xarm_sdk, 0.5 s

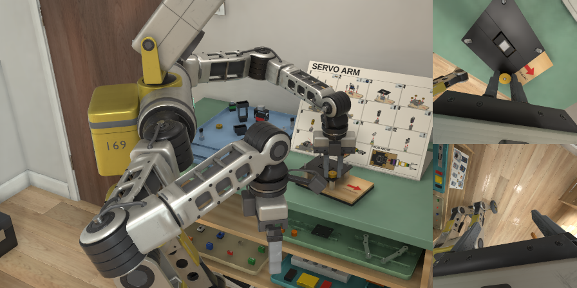R 220 -409 249, 0 0 -100, 0 -100 0, 110. L 487 101 73, 0 0 -100, 98 -22 0, 23. Base. Camera 90 -1194 876, 5 88 -46, 99 -9 -6
right.set_servo_cartesian([219.7, -409.2, 249.3, -180.0, 0.0, 0.0])
right.set_gripper_position(850)
left.set_servo_cartesian([487.3, 100.6, 73.2, -179.9, -0.2, 77.4])
left.set_gripper_position(181)
base.move(0.0, 0.0, 0.0)

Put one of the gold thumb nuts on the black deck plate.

right.set_servo_cartesian([219.7, -409.1, 249.3, -180.0, 0.0, 0.0])
left.set_servo_cartesian([487.3, 100.6, 72.2, -179.9, -0.2, 30.7])
left.set_gripper_position(90)
